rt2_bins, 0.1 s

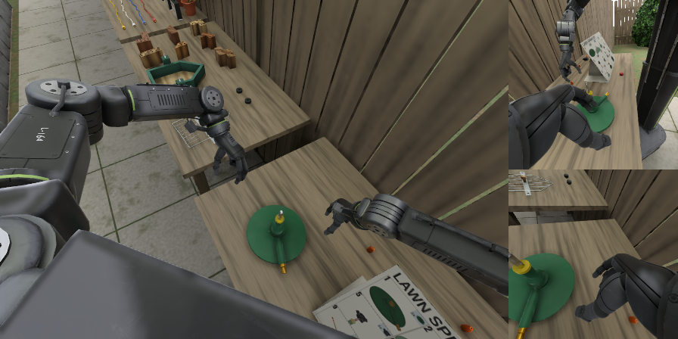R 411 -92 153, -32 31 -90, 95 5 -32, 38, tips 13 4 104, 13 74 105, 5 36 62, -8 34 56, -18 33 50. L 419 208 225, -51 4 -86, 8 100 0, 53, tips 13 -6 105, 20 -72 105, 5 -72 105, -8 -34 55, -18 -33 50. Base. Camera 120 23 769, 52 18 -83, 33 -94 0

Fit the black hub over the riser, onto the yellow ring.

0 128 107 124 123 141 105 131 128 128 128 128 128 128 128 128 128 128 128 128 128 128 128 128 128 128 128 128 128 86 128 128 128 128 128 128 128 128 128 128 128 128 128 128 128 128 128 128
